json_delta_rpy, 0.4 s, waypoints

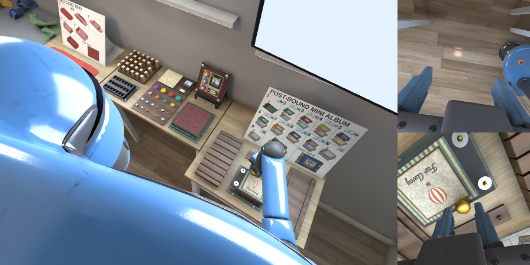R 441 -44 91, 0 0 -100, 35 94 0, 34. L 257 698 200, 0 0 -100, 0 -100 0, 94. Base. Camera 84 35 938, 40 25 -88, 54 -84 0

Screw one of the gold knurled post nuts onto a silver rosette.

{"right": {"position": {"x": -3.4, "y": 0.1, "z": -17.8}, "rotation": {"roll": 0.0, "pitch": 0.1, "yaw": 0.0}}, "left": {"position": {"x": 0.4, "y": 0.0, "z": -0.1}}, "base": {"forward": 0.1, "left": 0.0, "turn_left": 0.0}}
